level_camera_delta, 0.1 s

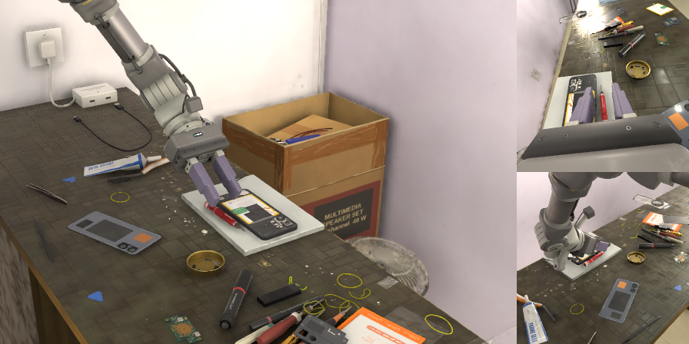R -52 599 1119, 50 56 -66, -80 0 -60, 34. Camera 667, 0 45 89, 100 -1 0

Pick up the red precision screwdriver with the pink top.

R500501501500500500500
